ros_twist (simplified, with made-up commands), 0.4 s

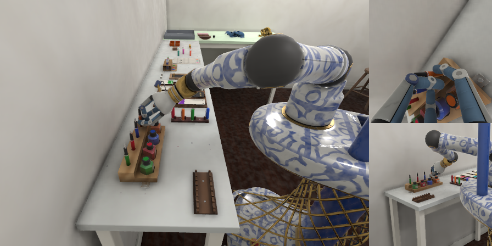R 600 213 72, 70 42 -58, -52 -26 -81, 16, tips 0 20 122, 13 6 145, -11 7 145. Base. Camera 193 695 471, 35 -75 -56, -90 -43 2

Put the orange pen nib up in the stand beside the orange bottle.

twist: {linear: {x: -0.002, y: -0.001, z: -0.019}, angular: {x: 0.00, y: 0.00, z: 0.00}}
gripper: {position: 0.001}
thumb: {thumb_x: 0.000, thumb_y: 0.000, thumb_z: 0.000}
index: {index_x: 0.000, index_y: 0.000, index_z: 0.000}
middle: {middle_x: 0.000, middle_y: 0.000, middle_z: 0.000}
cmd_vel: {linear: {x: 0.000, y: 0.000}, angular: {z: 0.000}}
